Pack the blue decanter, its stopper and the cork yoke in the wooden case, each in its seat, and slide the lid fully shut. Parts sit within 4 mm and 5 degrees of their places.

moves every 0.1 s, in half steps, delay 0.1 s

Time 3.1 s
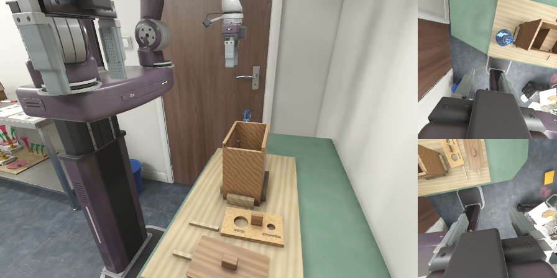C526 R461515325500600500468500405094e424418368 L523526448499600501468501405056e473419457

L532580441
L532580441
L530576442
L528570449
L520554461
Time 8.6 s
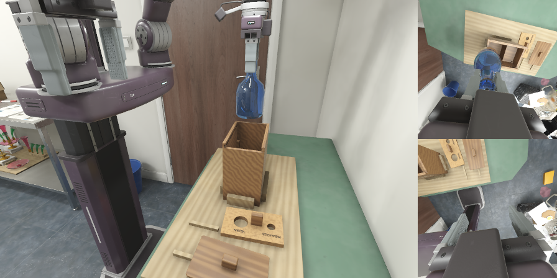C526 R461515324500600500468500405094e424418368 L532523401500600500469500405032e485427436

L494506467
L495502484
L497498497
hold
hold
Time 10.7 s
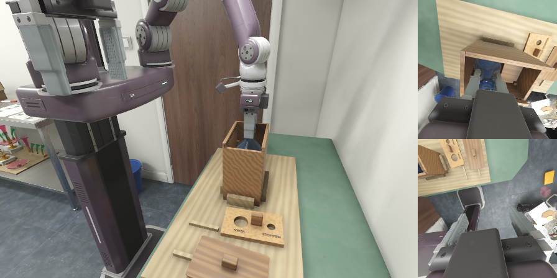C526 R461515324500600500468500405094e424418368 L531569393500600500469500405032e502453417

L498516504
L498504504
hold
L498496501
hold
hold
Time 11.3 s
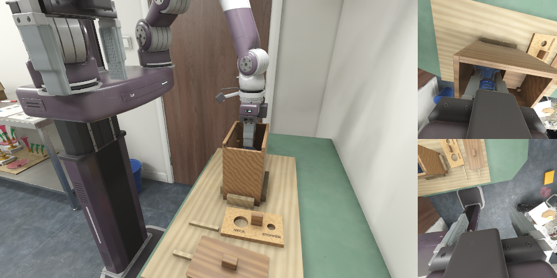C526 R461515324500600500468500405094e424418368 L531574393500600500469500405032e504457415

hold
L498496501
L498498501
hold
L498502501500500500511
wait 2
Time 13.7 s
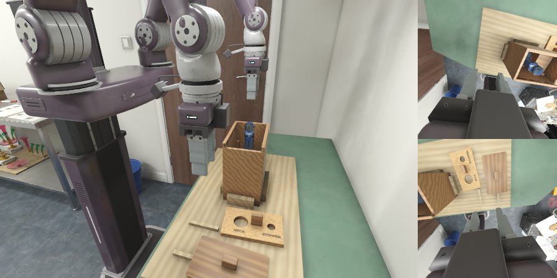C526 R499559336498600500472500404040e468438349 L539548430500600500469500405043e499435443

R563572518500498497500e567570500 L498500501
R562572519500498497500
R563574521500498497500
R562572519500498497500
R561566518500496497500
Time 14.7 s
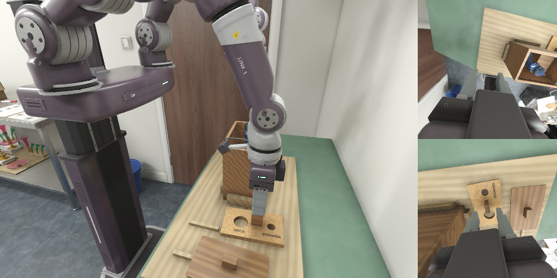C526 R528593344499600500475500403040e494474352 L539548430500600500469500405043e499435443

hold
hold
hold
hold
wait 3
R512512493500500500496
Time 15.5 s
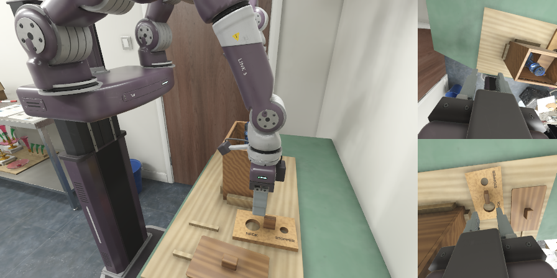C526 R528593344500600500475500403040e494475352 L539548430500600500469500405043e499435443

R527528489
R528546487
R522556490
R511548494
R502534499500502497500
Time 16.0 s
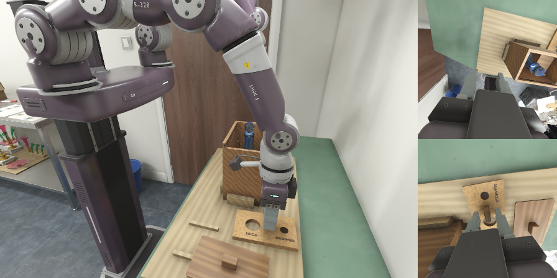C526 R534604342499600500475500403036e497486351 L539548430500600500469500405043e499435443

R498518501
hold
hold
R498498501500500500464
hold
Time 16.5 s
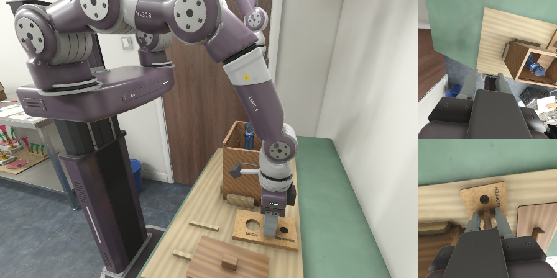C526 R534607342500600500474500403034e497491351 L539548430500600500469500405043e499435443

R497498500
hold
hold
hold
R497478500
R499454498500502500500
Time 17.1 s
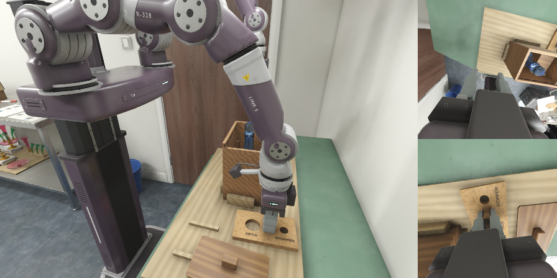C526 R534607342500600500474500403015e497491350 L539548430500600500469500405043e499435443

R500430490500516500500
R501410482500532500500
R501400476500542500500
R500398472500548503500
R502396470500550503500
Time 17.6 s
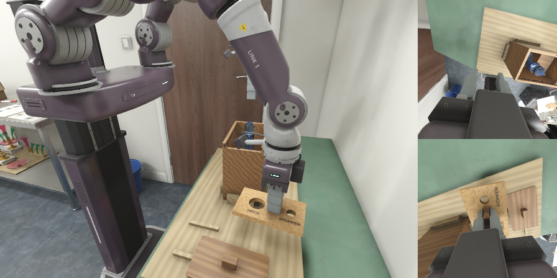C526 R535585337501600500451500413015e494474349 L539548430500600500469500405043e499435443

R503396475500548500500
R502394483500548500500
R496394495501548502500
R492398519501548502500
R491408546500548500500
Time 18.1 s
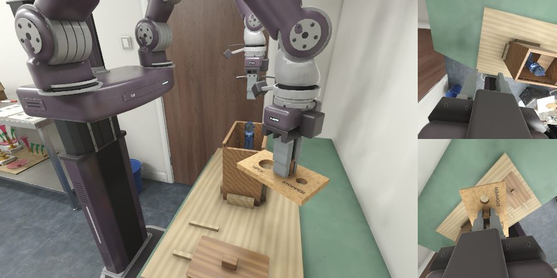C526 R535557333500600500417500444015e486456349 L539548430500600500469500405043e499435443

R486432573500548500500
R484456592501550502500
R483480603501550502500
R483496606501550502500
R482504605503548500500
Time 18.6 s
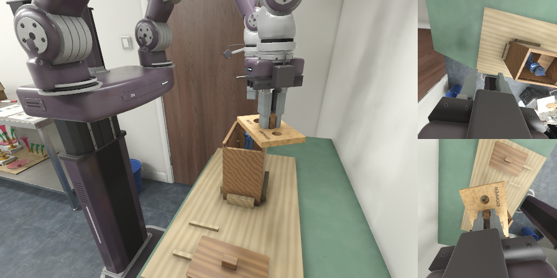C526 R532545355500600499401500486015e479443361 L539548430500600500469500405043e499435443

R482508605502548499500
R482510602502546499500
R486512591502542499500
R489520566503530500500
R492530538503514500500
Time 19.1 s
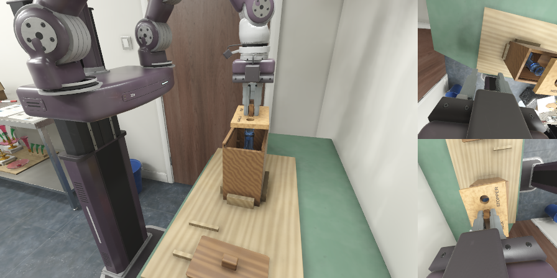C526 R527548381500600499404500528015e477441375 L539548430500600500469500405043e499435443

R495536517
R498532504500502500500
R497516500
R497504500
hold
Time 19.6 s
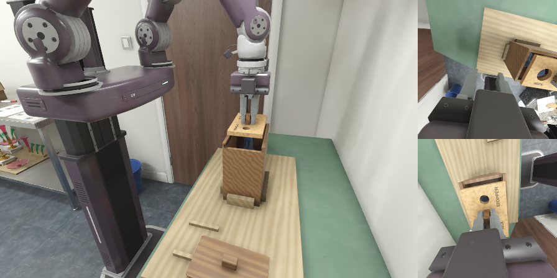C526 R527555384500600500405500532015e481445378 L539548430500600500469500405043e499435443

hold
hold
hold
R496504498501500502500
R493508498503500503500
R495508497504500505500
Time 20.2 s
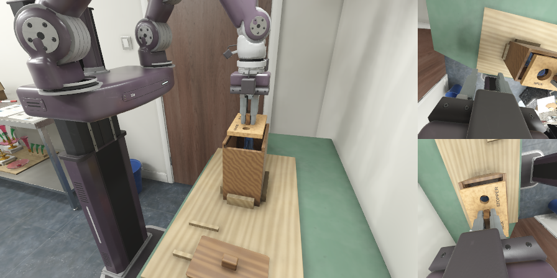C526 R527555384499600500405499532015e481446378 L539548430500600500469500405043e499435443

R496508498504500505500
R497508500502500506500
R497510500
R497510500
R499508498
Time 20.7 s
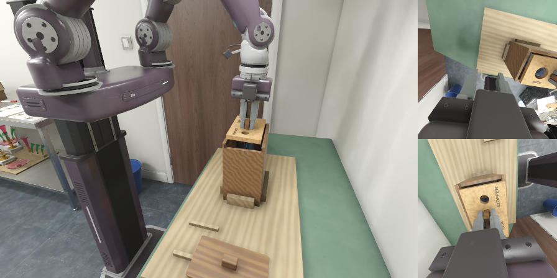C526 R526558383494600502405494532015e483448377 L539548430500600500469500405043e499435443

R500502497
R502502499
R500506500
R498508501500498497500
R498508504499500496500
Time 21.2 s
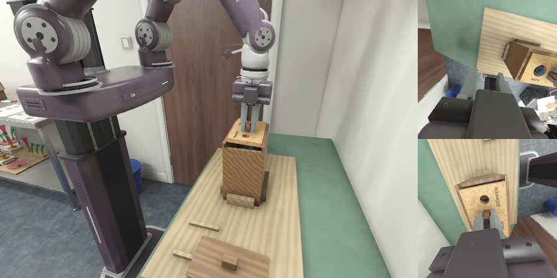C526 R527560383494600502405494532015e484450377 L539548430500600500469500405043e499435443

R498508504499500496500
R500508503499500496500
R500508503
R498508501499500498500
R498508501
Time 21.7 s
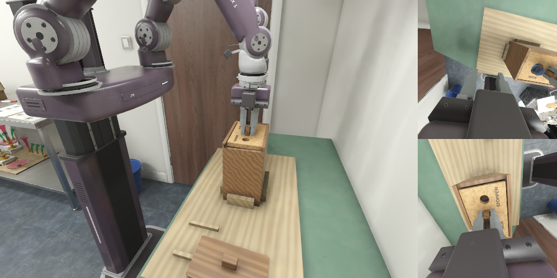C526 R527563384498600501405497532015e485451378 L539548430500600500469500405043e499435443

hold
hold
hold
R496512501499500496500
R496526501499500493500
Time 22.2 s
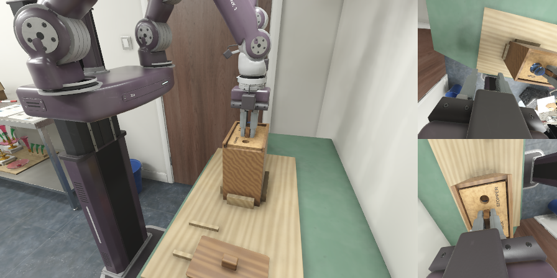C526 R527565384498600501405498532015e485452378 L539548430500600500469500405043e499435443

R497534500
R500536500
R498532501
R497522500
R498514501
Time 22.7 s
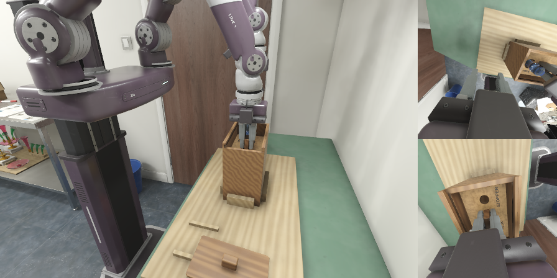C526 R526574384501600501405500532015e488457378 L539548430500600500469500405043e499435443

R498510501
R498504501
hold
hold
R497498500500500500500
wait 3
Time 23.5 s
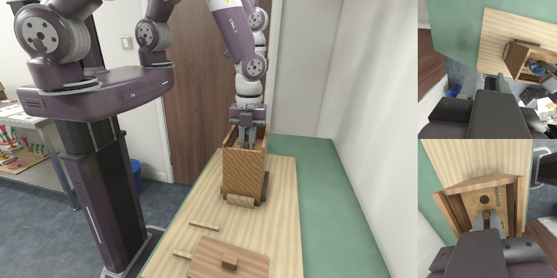C526 R526576384500600500405500532015e489459379 L539548430500600500469500405043e499435443

R499498498500500500531
hold
hold
hold
R499494506
R501484514
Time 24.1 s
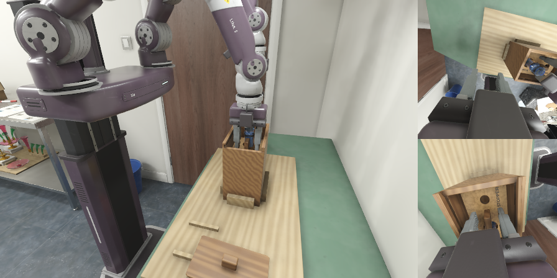C526 R526576384500600500405500532046e489459378 L539548430500600500469500405043e499435443

R505474522
R507464531
R506462533
R504468527
R504478517
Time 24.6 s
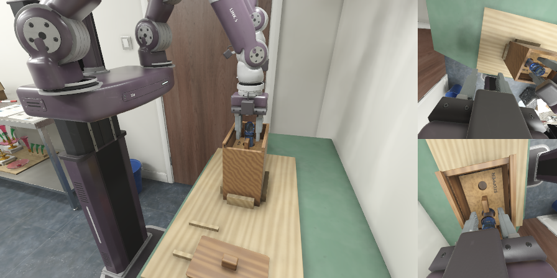C526 R528569390501600500405500532046e487455382 L539548430500600500469500405043e499435443

R501490507
hold
hold
R496498498500500500460
R497498500500500500460
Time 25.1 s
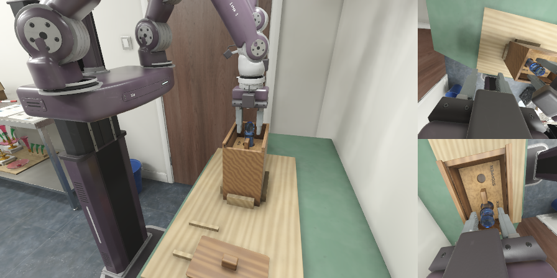C526 R529566393500600500405500532046e486454383 L539548430500600500469500405043e499435443

R497498500500500500468
hold
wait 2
R497480500
R496462495
R488458476
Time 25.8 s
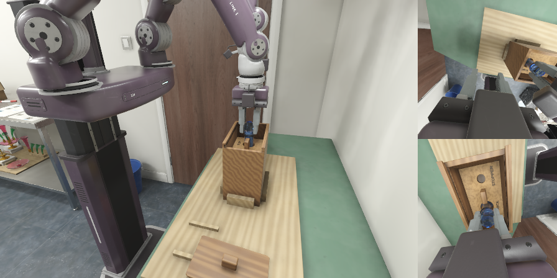C526 R529565393500600500405500532029e485453383 L539548430500600500469500405043e499435443

R481466454
R476480435
R475498430
R479526442
R486550463
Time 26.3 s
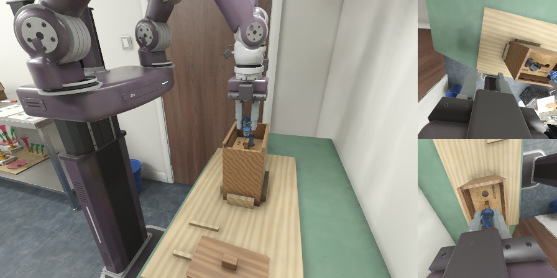C526 R525558380500600501405500532029e481446375 L539548430500600500469500405043e499435443

R493550482
R499536496
R498518501
hold
hold
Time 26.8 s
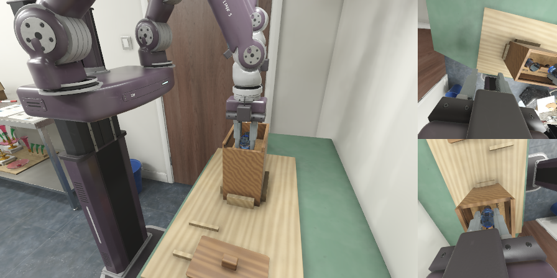C526 R523569375500600500405500532029e485452373 L539548430500600500469500405043e499435443

hold
R499508498
R500520497
R500524497
R499520498
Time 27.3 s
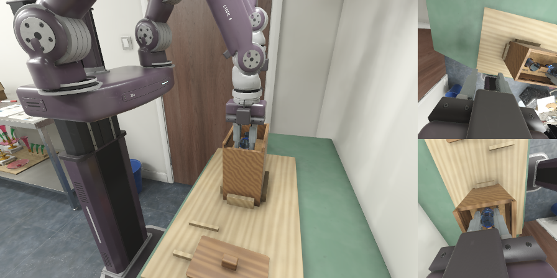C526 R523571375500600500405500532029e486454373 L539548430500600500469500405043e499435443

R497516500
R497510500
R497504500
hold
hold
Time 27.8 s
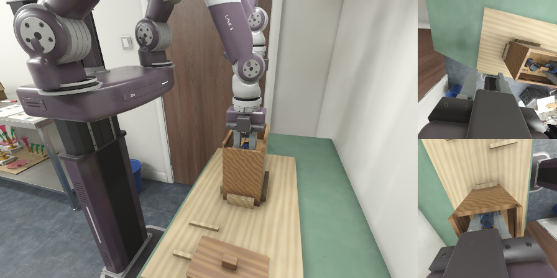C526 R523575375500600500405500532029e488457373 L539548430500600500469500405043e499435443

R497502500500500500515
hold
hold
hold
R497494500
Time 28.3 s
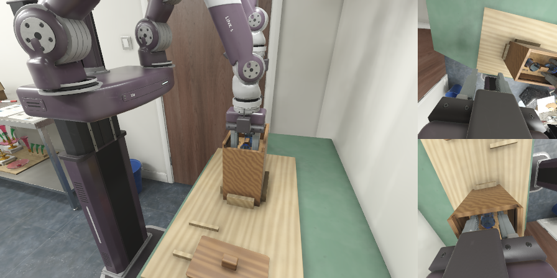C526 R523576374500600500405500532044e488458373 L539548430500600500469500405043e499435443

R497478500
R497458500
R497432500
R495420494500500500520
R487446464503500500500
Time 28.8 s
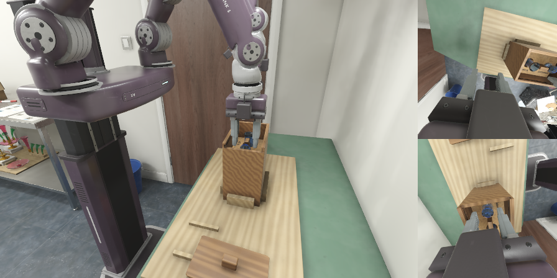C526 R523565374501600500405501532044e484451373 L539548430500600500469500405043e499435443

R477480434504500499500
R475514415504500499500
R473534409504498499500
R474546413506498498500
R475550418506500498500
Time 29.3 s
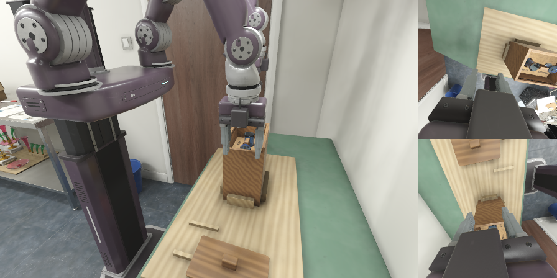C526 R518565355502600505405500531064e480447361 L539548430500600500469500405043e499435443

R473554419504500499500
R474556420506498498500
R477560424505498496500
R477562424505500496500
R476560429506500498500
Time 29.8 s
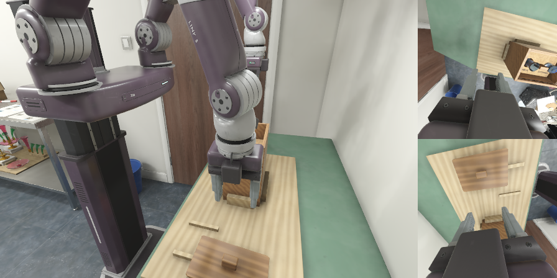C526 R512581333503599511405500530064e482459342 L539548430500600500469500405043e499435443

R480554437503498497500
R484542451502498499500
R491526469502500499500
R496510485
R497502497
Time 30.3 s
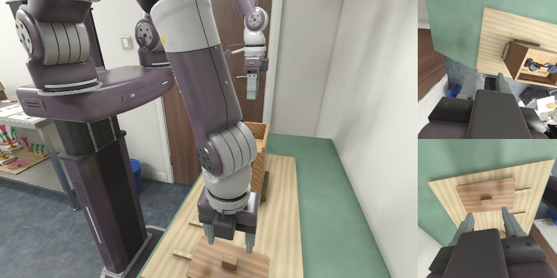C526 R508593320504599516405500530064e480472329 L539548430500600500469500405043e499435443

hold
hold
hold
hold
R497514503502502506486
R497534503503504510500
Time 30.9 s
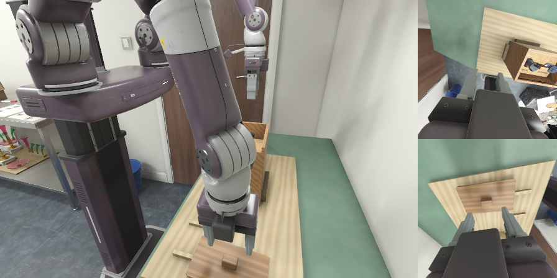C526 R508593319504599515405499530059e480473328 L539548430500600500469500405043e499435443

R497550503503504510500
R498554501501502507500
R498546501
R498532501
R498514501
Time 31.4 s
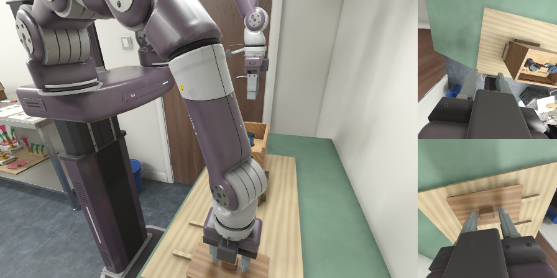C526 R508606320497598517406492532050e484486327 L539548430500600500469500405043e499435443

R498502501
hold
R498498501500500500460
R498498501500500500460
R498498501500500500460
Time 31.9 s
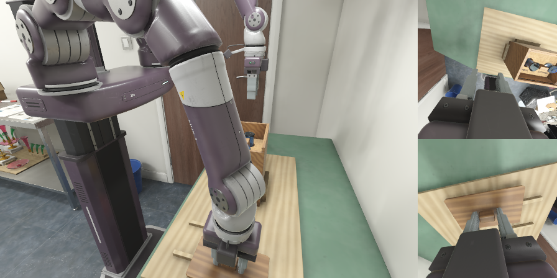C526 R508607320498599517406492532031e484488327 L539548430500600500469500405043e499435443

hold
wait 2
R498476504
R499454508500496500500
R500444516500476500500
R499442521502452499500
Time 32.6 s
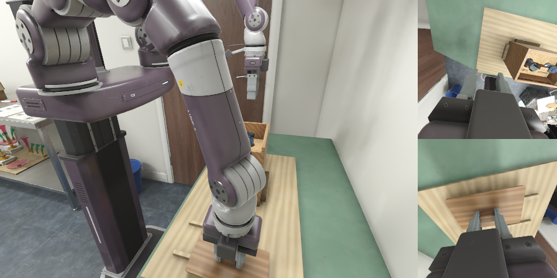C526 R508603320498599517405492531031e484483328 L539548430500600501469501405043e499435443

R500444526500440497500
R501444530500436497500
R502444532500434497500
R502444532500434497500
R499446531502436499500
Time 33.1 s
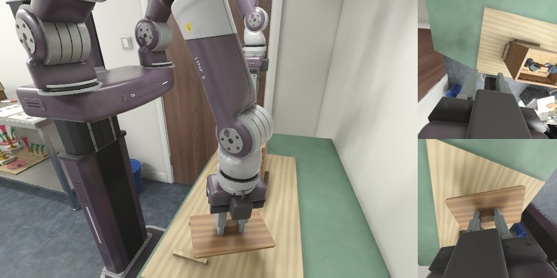C526 R509587327492599514403495477031e484469335 L539548430500600501469501405043e499435443

R501446530502434499500
R501444530502434499500
R501444530503436497500
R503448529504438499500
R503452529503440500500
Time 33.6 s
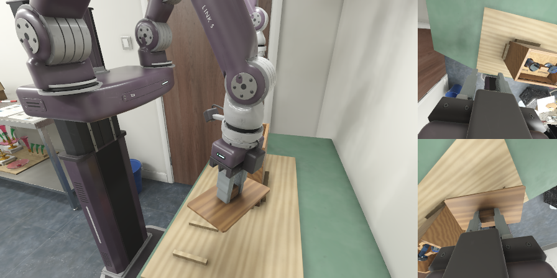C526 R509573335487599509435498424031e482457345 L539548430500600500469500405043e499435443

R504460530502452499500
R507474531502470499500
R508486532500486500500
R509494531
R505496519
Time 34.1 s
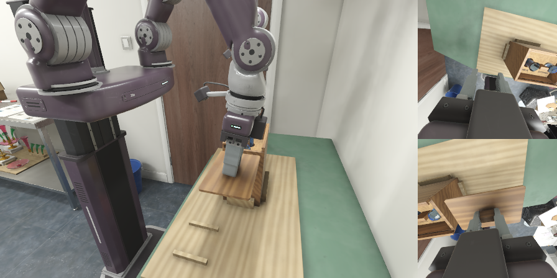C526 R511564343485599504468499405031e480451352 L539548430500600500469500405043e499435443

R501498507
hold
hold
hold
hold
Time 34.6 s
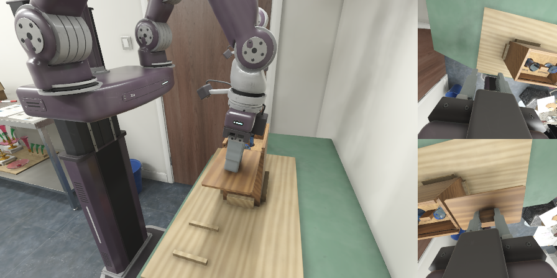C526 R512564346485599505468500405031e481451354 L539548430500600500469500405043e499435443

R500498503502500499500
R502498506
R505496509502498499500
R504496512
R503498513
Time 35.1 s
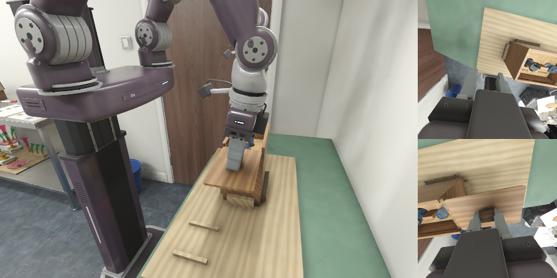C526 R513564347486599506468501405031e481451354 L539548430500600500469500405043e499435443

R502500512502500499500
R502500512
R502500512
R500500510
R501498507
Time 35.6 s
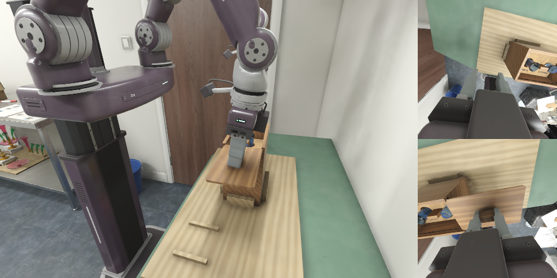C526 R514564350486599506468501405031e482451356 L539548430500600500469500405043e499435443

hold
hold
hold
R504498517
R510498535
R516496551
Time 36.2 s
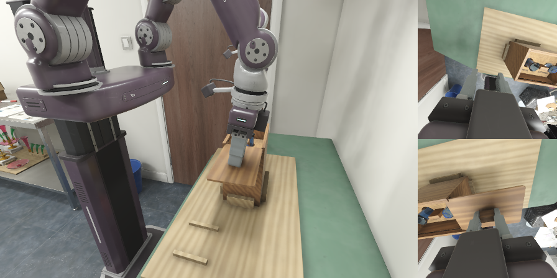C526 R515564352486599506468501405031e482451357 L539548430500600500469500405043e499435443

R520496563
R524498568
R524498571
R522498569
R521496568
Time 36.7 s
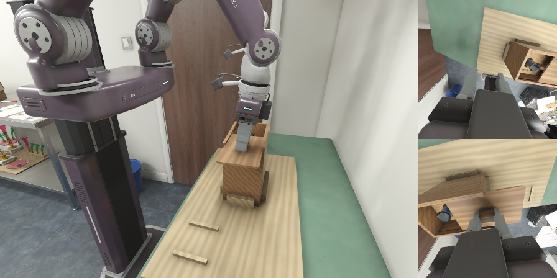C526 R521564369486599505468501405031e485453367 L539548430500600500469500405043e499435443

R518496560
R516496549
R512498534
R506496521
R502494512
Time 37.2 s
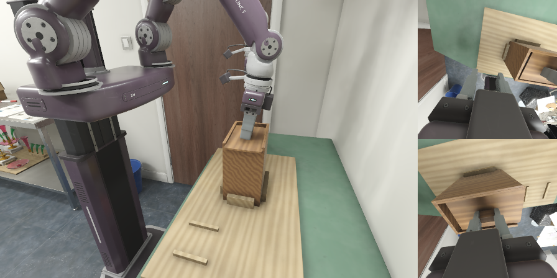C526 R526564383486599505468501405031e487455376 L539548430500600500469500405043e499435443

R502496509
R501496507
hold
hold
hold
